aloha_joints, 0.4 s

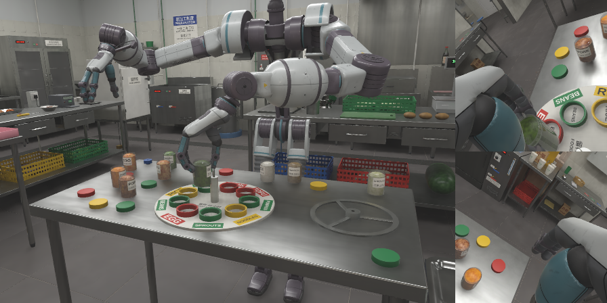R joints 28 76 -4 112 66 -71 23, 618 -520 328, 0 0 -100, 100 0 0, 119, tips 21 -14 152, 30 130 154, 6 130 155. L joints 80 27 -75 82 69 -53 0, 794 -28 153, 0 0 -100, -62 78 0, 45, tips 22 -24 153, 29 -89 154, 6 -89 154. Torso joints 539. Base. Camera 1666 423 445, -89 -37 -25, -38 92 -3
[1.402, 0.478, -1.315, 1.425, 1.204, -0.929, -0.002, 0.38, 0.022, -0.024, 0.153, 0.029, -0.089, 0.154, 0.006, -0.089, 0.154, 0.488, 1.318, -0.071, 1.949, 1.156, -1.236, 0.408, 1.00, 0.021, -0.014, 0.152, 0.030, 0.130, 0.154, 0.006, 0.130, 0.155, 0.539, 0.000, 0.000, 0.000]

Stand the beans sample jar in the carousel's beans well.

[1.395, 0.349, -1.347, 1.336, 1.255, -0.903, -0.126, 0.25, 0.025, -0.059, 0.143, 0.029, -0.065, 0.148, 0.006, -0.077, 0.150, 0.488, 1.318, -0.070, 1.950, 1.156, -1.236, 0.409, 1.00, 0.021, -0.014, 0.152, 0.030, 0.130, 0.154, 0.006, 0.130, 0.155, 0.539, 0.000, 0.000, 0.000]
